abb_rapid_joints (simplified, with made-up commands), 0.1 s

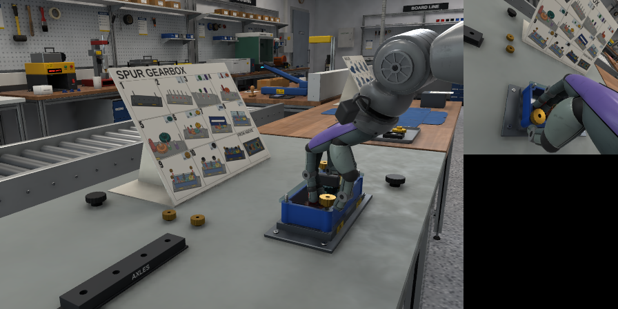R joints -4 82 15 -9 -47 15, 650 32 923, -1 -1 -100, 99 -12 -1, 30, tips 15 25 122, 24 70 123, 6 70 123, -8 31 76, -18 32 66. Torso joints 692. Base. Camera 304 483 1137, 77 -59 -25, -62 -79 -2
MoveAbsJ [-3.6,82.3,15.4,-9.0,-46.8,14.6], v10, fine, tool0;
g_MoveTo 30.1;
Set_thumb [15.1,25.1,121.6];
Set_index [24.0,69.9,122.9];
Set_middle [6.4,70.4,122.5];
Set_ring [-8.3,30.5,75.7];
Set_little [-17.6,31.9,66.4];
Set_torso [692.0];
Set_base [0.0,0.0,0.0];

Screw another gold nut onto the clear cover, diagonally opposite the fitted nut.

MoveAbsJ [2.3,82.4,25.4,16.5,-48.7,-27.8], v1500, fine, tool0;
Set_thumb [15.1,24.7,121.7];
Set_ring [-8.4,31.0,77.1];
Set_little [-17.6,32.9,70.4];
Set_base [-0.1,0.0,0.0];
